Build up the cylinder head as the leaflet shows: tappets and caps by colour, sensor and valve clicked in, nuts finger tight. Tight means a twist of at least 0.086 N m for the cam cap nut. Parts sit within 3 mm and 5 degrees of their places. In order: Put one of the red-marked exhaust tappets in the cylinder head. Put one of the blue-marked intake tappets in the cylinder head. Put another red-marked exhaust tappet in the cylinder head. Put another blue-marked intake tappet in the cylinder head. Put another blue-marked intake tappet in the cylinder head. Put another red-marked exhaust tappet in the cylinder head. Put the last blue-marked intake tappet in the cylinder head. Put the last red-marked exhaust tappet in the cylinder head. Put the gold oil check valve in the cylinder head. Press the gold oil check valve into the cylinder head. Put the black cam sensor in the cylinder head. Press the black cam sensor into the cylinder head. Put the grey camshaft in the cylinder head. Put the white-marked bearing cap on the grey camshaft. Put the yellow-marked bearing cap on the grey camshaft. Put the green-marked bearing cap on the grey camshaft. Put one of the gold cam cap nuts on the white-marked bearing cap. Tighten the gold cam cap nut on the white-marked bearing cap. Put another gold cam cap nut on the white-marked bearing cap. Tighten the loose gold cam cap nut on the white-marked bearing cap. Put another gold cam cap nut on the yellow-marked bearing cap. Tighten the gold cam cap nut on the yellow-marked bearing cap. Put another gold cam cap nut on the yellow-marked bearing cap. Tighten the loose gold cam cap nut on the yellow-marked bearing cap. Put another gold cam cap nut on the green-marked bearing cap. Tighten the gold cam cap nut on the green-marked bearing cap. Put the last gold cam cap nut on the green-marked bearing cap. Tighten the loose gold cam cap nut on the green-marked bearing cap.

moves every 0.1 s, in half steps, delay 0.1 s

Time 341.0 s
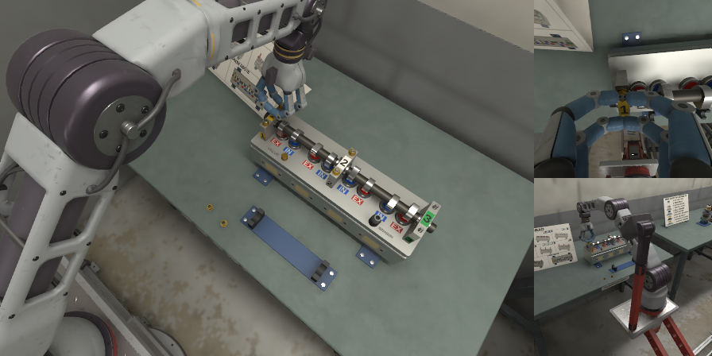C565 R497642366485598487565500424007t520488631i518511630m482505629r482495629e450557303

R494502516502620501500
R496502517502620501500
R501502517502620501500
R503502515502614501500t501518487i500474481m500476481r500523481
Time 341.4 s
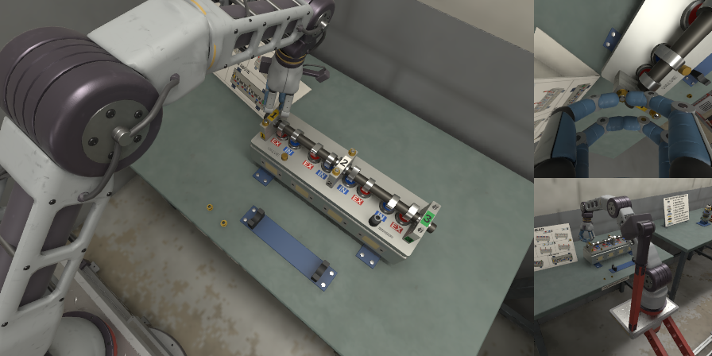C565 R496642370481598503483500401007t517488631i518511630m482505629r482495629e451554299

R502502510502572501500t501506496i500490495m500491495r500509495
R500502506502528501500t500499500i500499500m500499500r500501500
R499504502i500501500m500501500r500499500
Rt500499500
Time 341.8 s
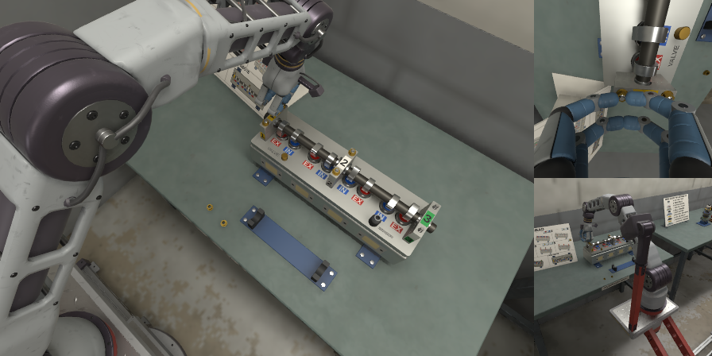C565 R497642372484598511443500418008t517487631i518511630m482506630r482494630e450551297

Rt500499500i500502500m500500499r500500499
Rt500497500i500503500m500502499r500498499
Rt500491502i500508500m500508500r500492500
Rt500489502m500512501r500489501
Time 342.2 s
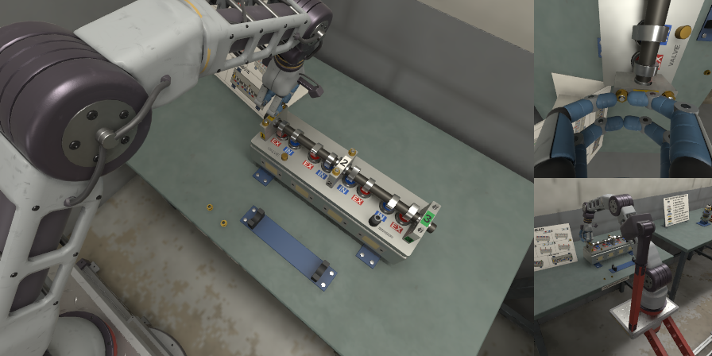C565 R497643372484598511443500418013t517484631i518514630m482508630r482492629e450551297

Rt501495500i500504500m500510501r500490501
Rt501500499
Rt501503498
Rt500503499
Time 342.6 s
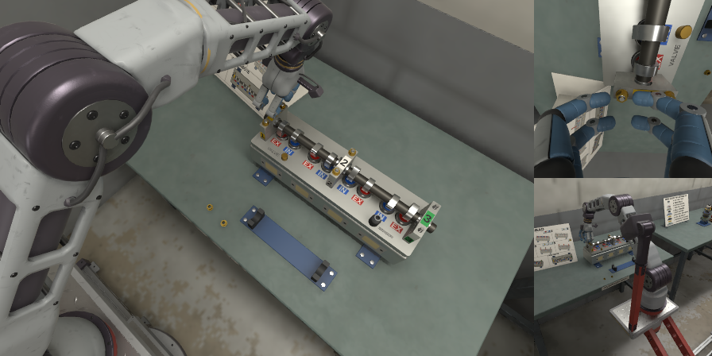C565 R497643372484598511443500418025t518478631i518519631m482519631r482481630e450551297

hold
hold
R498498493500452500500
R496496486500402500500
R497496485498382499500
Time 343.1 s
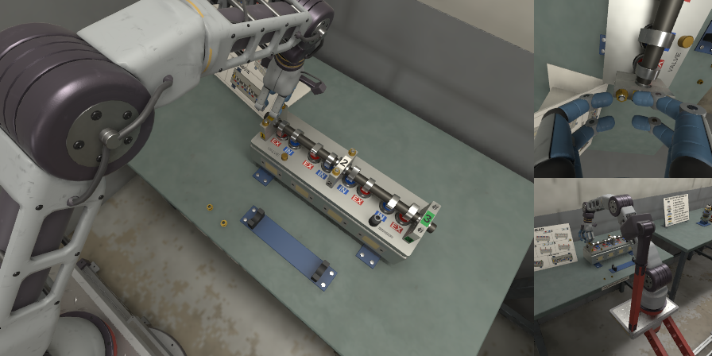C565 R497642371482598508464500407023t518480630i518519631m482519631r482481630e450552297

R499494483498380499500
R503494481500380500500
R508494484500380500500
R512496486500380500500
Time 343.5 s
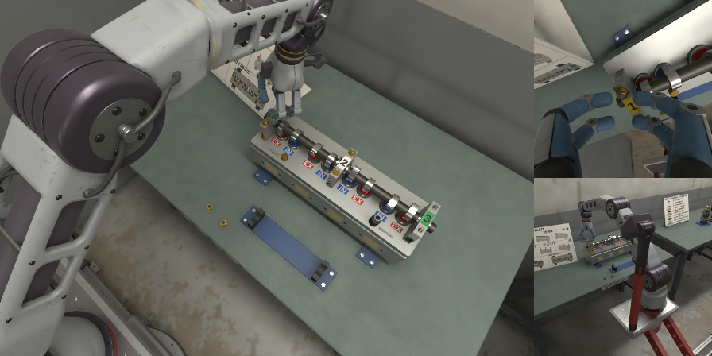C565 R497641367483598491548501412023t518480630i518520631m482519631r482481630e451556301

R512500489497380500500
R515500492498380499500
R517500496500380500500
R518500500500380500500
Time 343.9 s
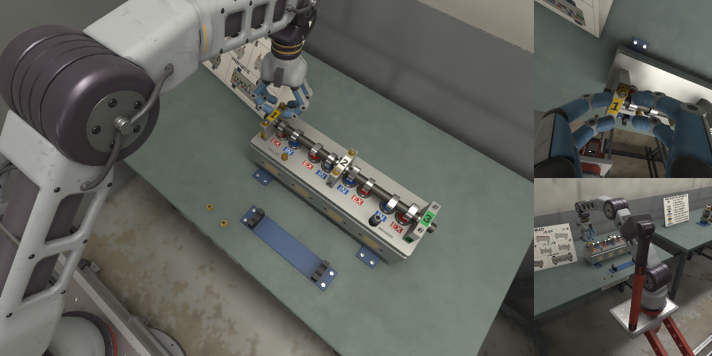C565 R500641364496598481598500481023t518480630i518519631m482519631r482481630e449556303

R517500504500380500500
R516498506500380500500
R514500509498380499500
R511500515500380497500
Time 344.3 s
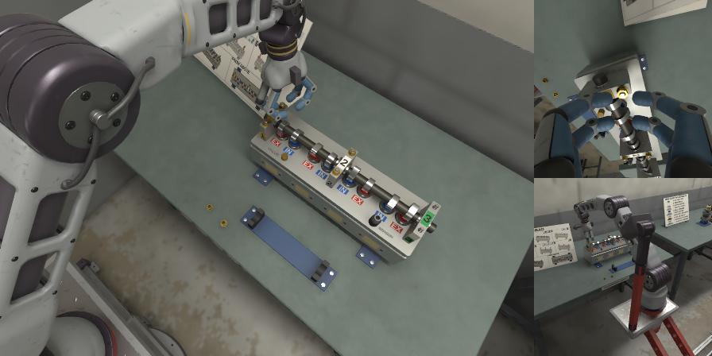C565 R504641365512598485577501563023t518480630i518519631m482519631r482481630e445553302

R508500515500380500500
R506500515500382500500
R501500517500384500500
R497500516500388500500
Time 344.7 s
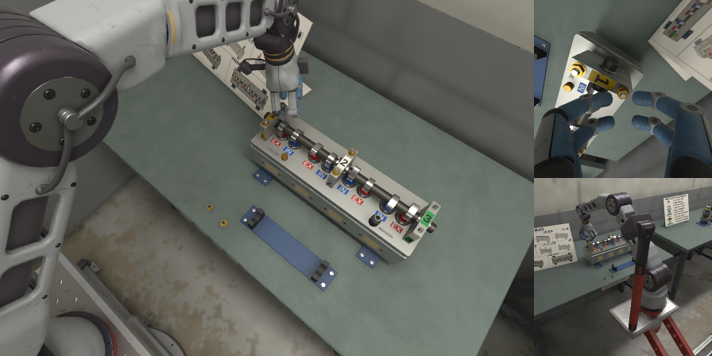C565 R506641369520598499502500600023t518480630i518519631m482519631r482481630e443547298

R496504515500392500500
R494504513500396500500t500504500i500496500m500496500r500503500
R490504512500396500500t500505500i500495500m500495500r500505500
R488504511500394500500i500495500m500495500
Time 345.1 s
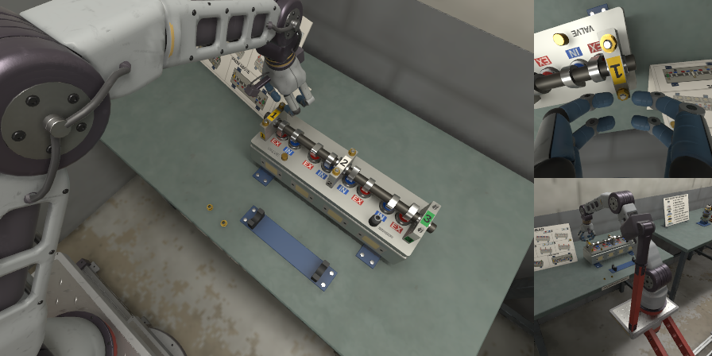C565 R505642373515598513431500572019t518482630i518518631m482517631r482482630e443545295

R486506507500394500500t500503500i500495500m500495500r500505500
R486506504500402500500t500503500i500495500m500495500r500505500
R490502502500438500500i500495500m500495500r500505500
R497500500500476500500t500498500i500501500m500495500r500505500
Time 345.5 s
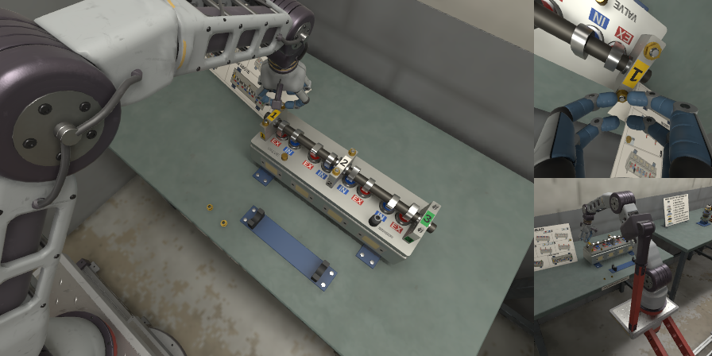C565 R501642374502598520400501509010t518486631i518513631m482511631r482488630e445546294

R500502500m500495500r500505500
Rm500495500r500505500
Rt500501500i500499500m500499500r500501500
R503500500500508500500t500511495i500485492m500487491r500512492
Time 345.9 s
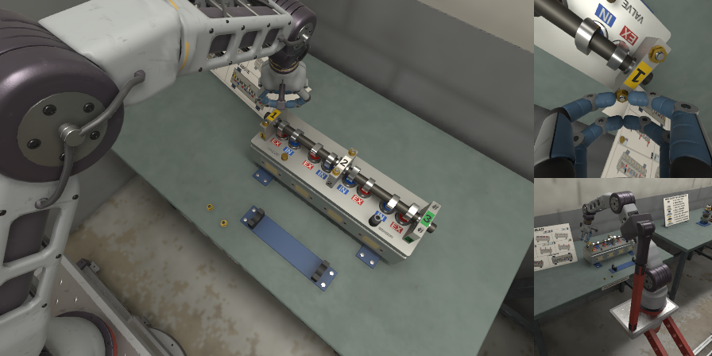C565 R501643374501598520400500504013t518484630i518514631m482507631r482493631e446546294

R507500498500542500500t500519488i500473481m500476479r500524480
R513500497500580500500t500523484i500466471m500470471r500530472
R514500493500600500500t501521484i500466470m500471473
R514500493500604500500t501522484i500465470
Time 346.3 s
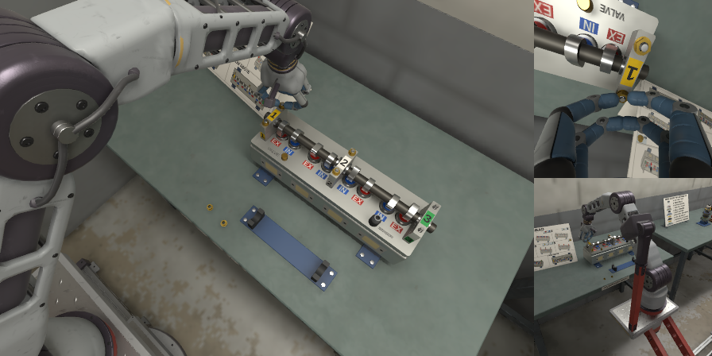C565 R503643374508598517409500542009t517488630i518514631m482505629r482495629e445545294

R512502489500604500500i500465469r500529474
R509502486501606498500
R507502485501606498500
R504502485500610500500
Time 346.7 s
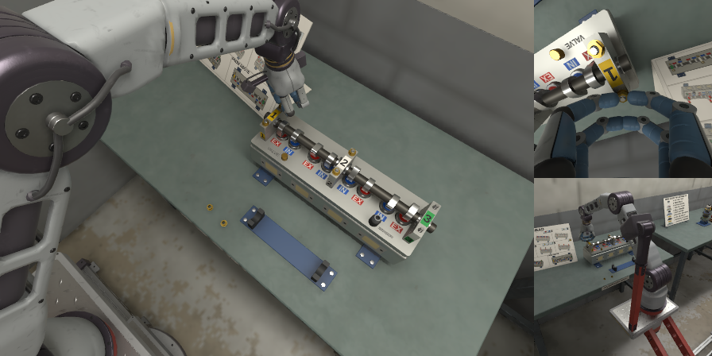C565 R505642371519598507464500593009t517488630i518513632m482505629r482495629e443546296

R501502483500614500500
R499502483500616500500
R496502483500618500500t502522482i500468471m500470472
R492504485499620502500
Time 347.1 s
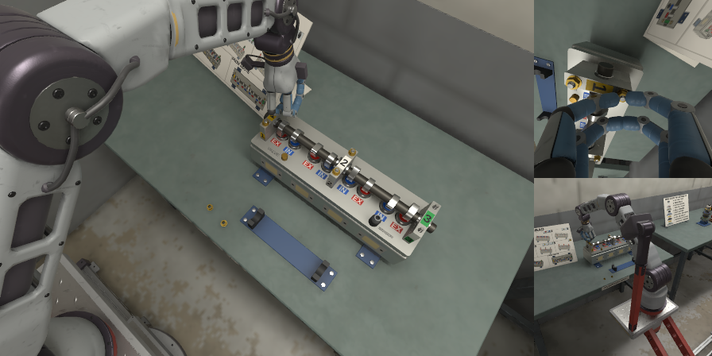C565 R505642367518598492544500590006t517489631i518511630m482505629r482495629e443549300

R487504487499622502500
R484504492500622500500
R481504495500622500500
R482504500499620502500
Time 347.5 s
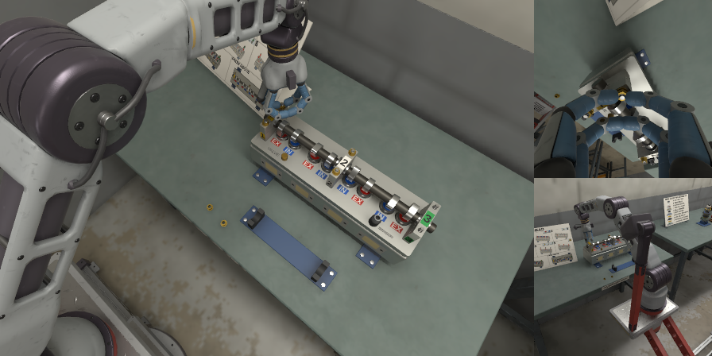C565 R502642364505598481597500523007t521488630i518511630m482504629r482495629e446554303

R482504503499620502500t497523482i500468472r500530473
R484504507500620500500
R484504510500622500500
R487504513500622503500
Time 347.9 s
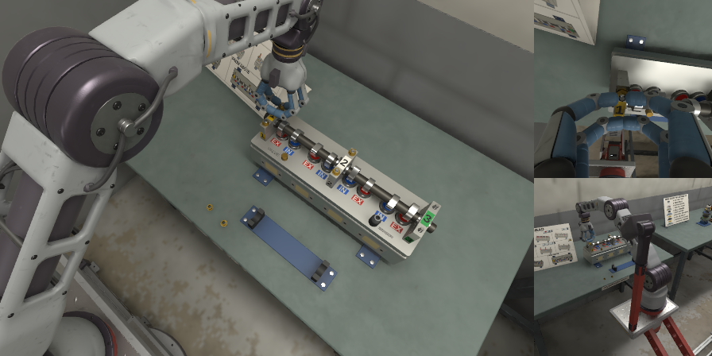C565 R498642365489598484580499440007t517488631i518511630m482505629r482495629e449557303

R490504515500622503500
R493504518502620501500
R496504517502620501500
R500504518502620501500
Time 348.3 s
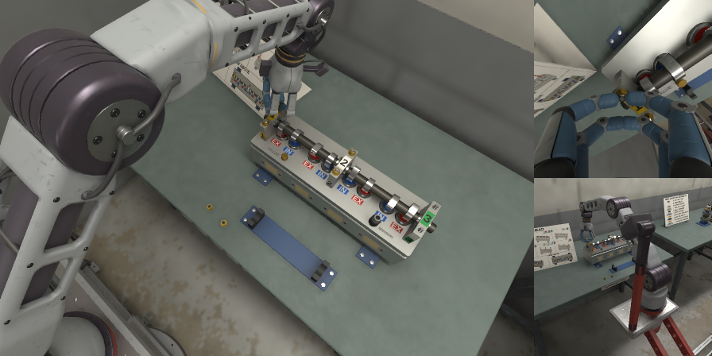C565 R496642369481598499505500400007t516488631i518511630m482505629r482495629e451555300

R504504517500614503500t502519486i500474480m500476480r500524480
R504504511500572503500t501507497i500489495m500490495r500510495
R502504504502528501500t500499500i500499500m500499500r500501500
Ri500500499m500501500r500499500
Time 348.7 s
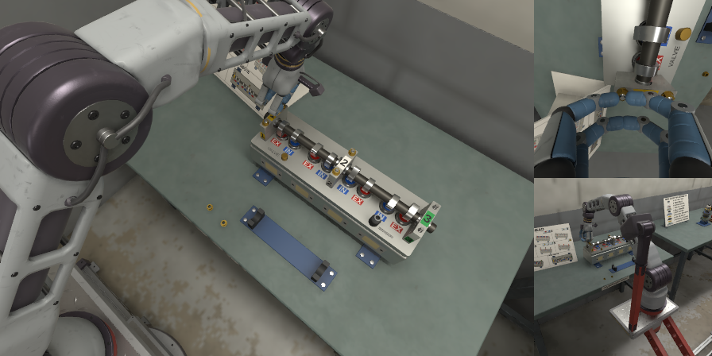C565 R497642372484598511444500417007t517488631i518511631m482505630r482495630e450551297

Rt499498500i500501500
Rt499498501i500502500m500500499r500500499
Rt499496502i500503500m500502499r500498499
Rt500491501i500509500m500507500r500493500
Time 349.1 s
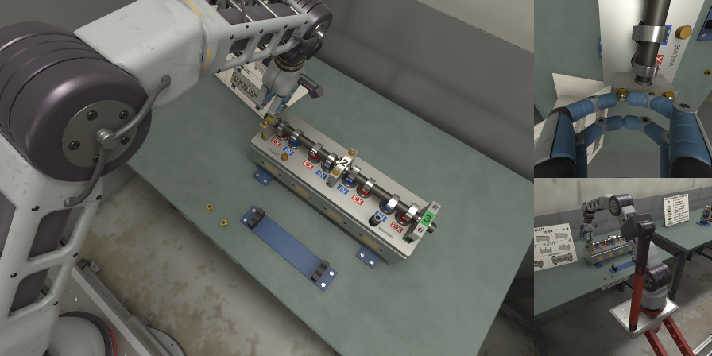C565 R497643372484598512443500418011t516486631i518513630m482507630r482493630e450551297

Rt501491500m500510500r500490500
Rt501495499i500505500m500510501r500490501
Rt501499499
Rt501501499i500499500m500504500
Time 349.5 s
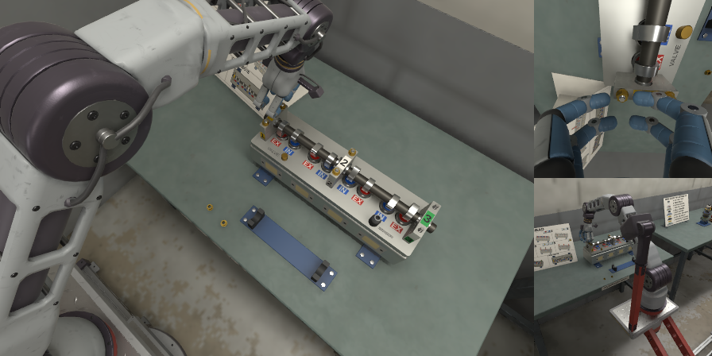C565 R497643372484598512443500418027t517477631i518520630m482517630r482483630e450551297

Rt501502499m500502500
Rt501503500
hold
hold
R497498495498452499500
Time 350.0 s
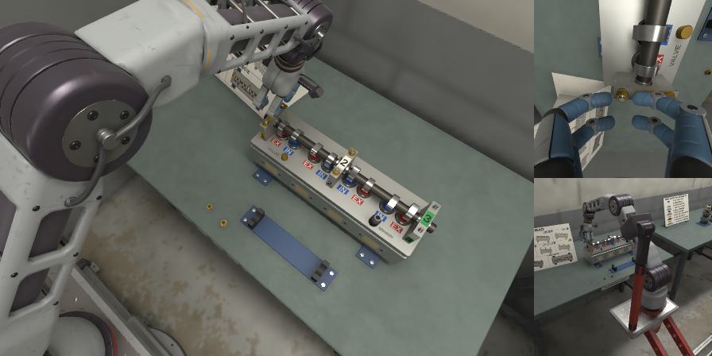C565 R497643372484598512443501418023t518480631i518519630m482519631r482481630e450551297

R495496488498402499500
R496496483500380500500
R500494482500380500500
R504496483497380500500
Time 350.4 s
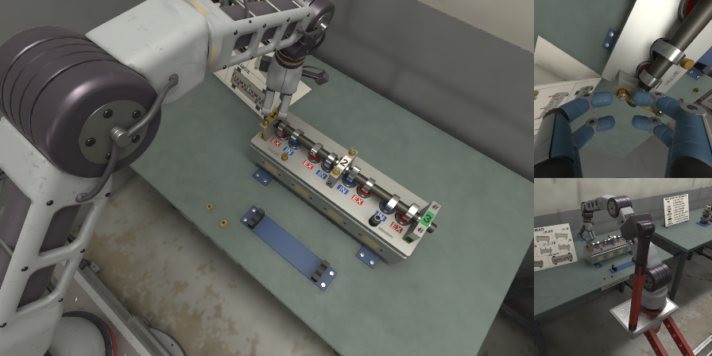C565 R496642370481598501496501400023t518480631i518519630m482519631r482481630e451554299

R508496484498380499500
R510496485500380500500
R513498487500380500500
R516502493500380500500
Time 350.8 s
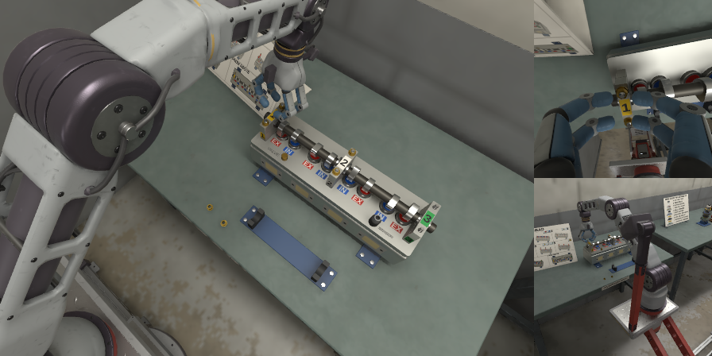C565 R498641366487598486574500433023t518480631i518519630m482519631r482481630e450557303

R517500496498380499500
R516500500498380499500
R516500503500380500500
R516498506500380500500
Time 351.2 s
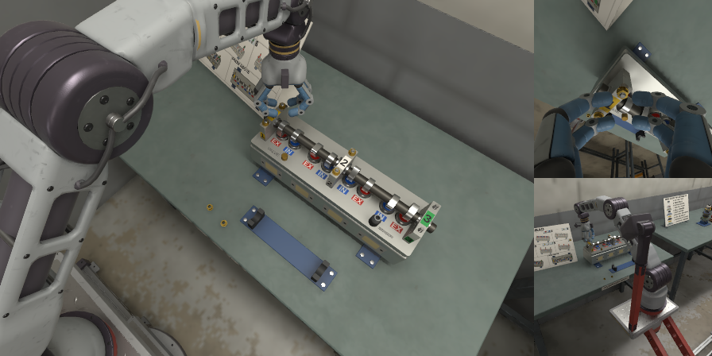C565 R502641365503598481599500514023t518480631i518519630m482519631r482481630e447555303

R515498510500380500500
R513500513498380499500
R510500516498380499500
R504500517500382500500
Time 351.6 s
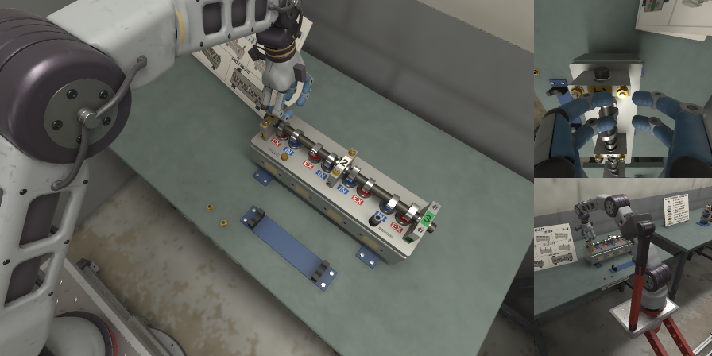C565 R505641366517598489553500585023t518480631i518519630m482519631r482481630e444550300

R501500517500384500500
R498502514500390500500
R496504515500394500500
R493504512500394500500t500504500i500497500m500496500r500504500
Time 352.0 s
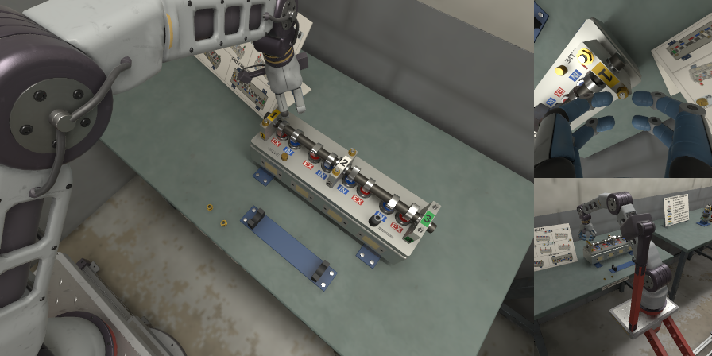C565 R506641371519598505472501596023t518480631i518519630m482519631r482481630e442546297

R490504512500394500500t500505500i500495500m500495500r500505500
R488504511500396500500m500495500r500505500
R486506507500396500500t500503500i500495500m500495500r500505500
R486504504500402500500t500503500i500495500m500495500r500505500
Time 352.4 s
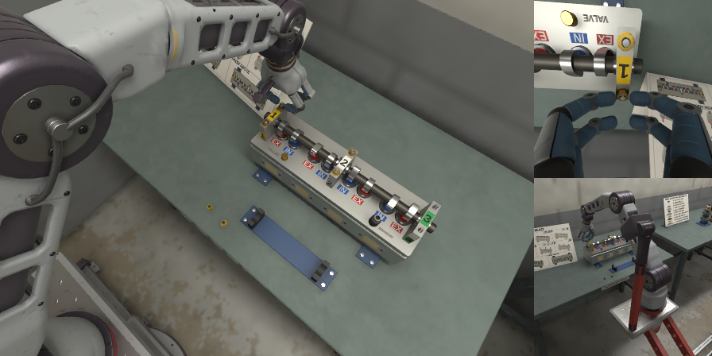C565 R503642374510598517413501550014t518485631i518515630m482515631r482485630e444545295

R490502502502436501500t500503500i500495500m500495500r500505500
Rt500499500i500501500m500495500r500505500
R500502500500496500500i500501500m500495500r500505500
Rm500495500r500505500
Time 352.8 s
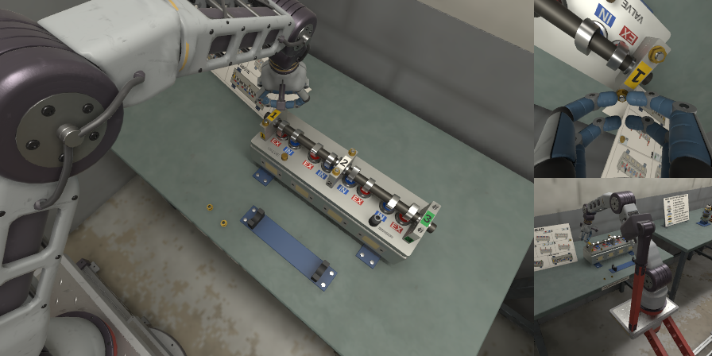C565 R501643374501598520400500505010t518486631i518512631m482509631r482491631e446546294

Rt500505497i500492496m500494496r500506496
Rt500515491i500479487m500482486r500517486
Rt500521485i500470476m500473475r500526475
Rt500523482i500469474m500472473r500528473
Rt500524481i500467473m500471474r500529474
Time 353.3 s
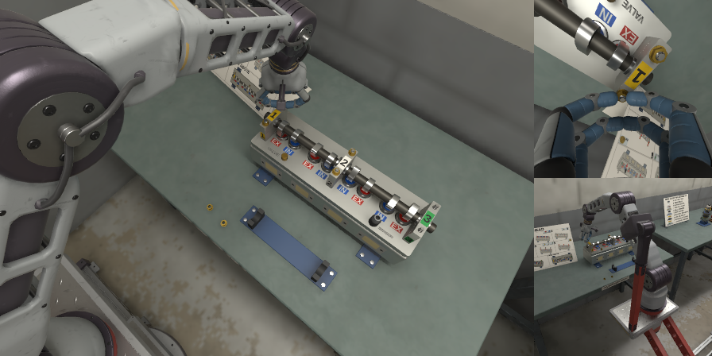C565 R501643374501598520400500505009t519487631i518512630m482505628r482495628e446546294

R500500500500508500500i500467472
R506502500500542500500
R513502497500580500500t501524479
R515502494502600501500
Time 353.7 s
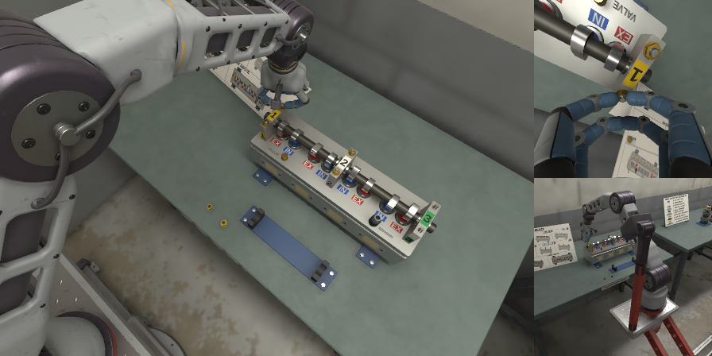C565 R502643374506598519403501525008t518487631i518512631m482505629r482495629e445545294

R514502493502606501500
R511502491500606500500
R510502488500606500500
R507502485500606500500
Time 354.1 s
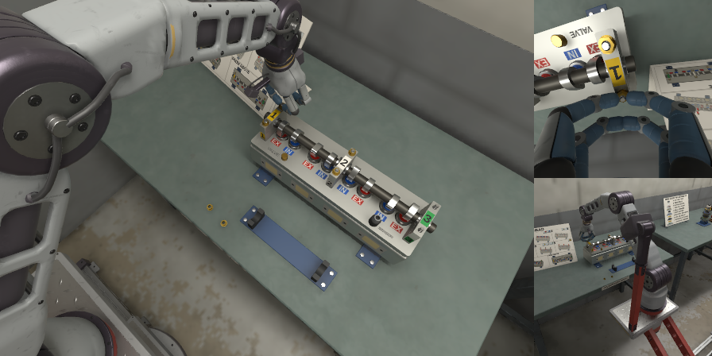C565 R505642372517598510447501585006t517490630i518512631m482505629r482495629e443545296

R504504485500610500500t502521483i500466470
R501504483500614500500
R499504483501618498500
R496506483498620499500
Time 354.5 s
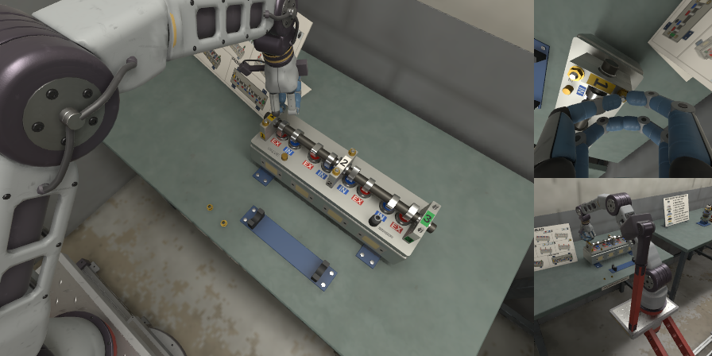C565 R505642368519598495524500597005t515491630i518512632m482505629r482495629e443548299

R493506484498620499500i499466468
R489506485500620500500
R486506488500622500500
R485504490499622502500t504519483i499466468
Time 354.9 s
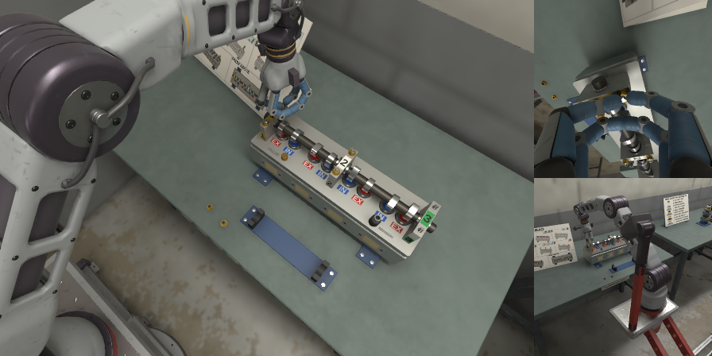C565 R503642365509598483590500544005t515491629i518512632m482505629r482495629e445553302

R484504494499622502500i499466468
R483504499499622502500i498466468
R485506503499620502500i498466467
R485506506499620502500i498466467
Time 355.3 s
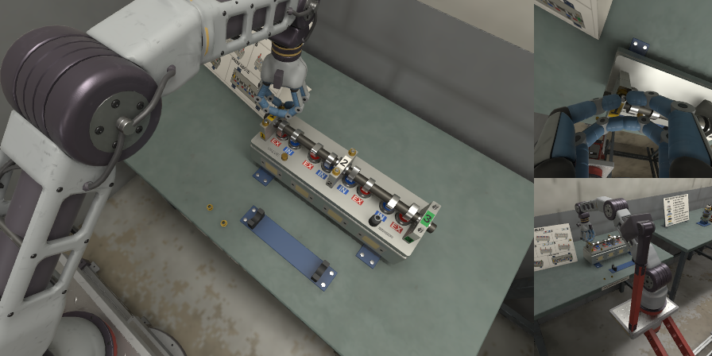C565 R499642365492598483591500459005t516491630i518512632m482505629r482495629e449557304

R487504510500622500500i498466467
R490504512500622500500i498466467
R493504515500622503500i498466467
R496504517500622503500i498466467
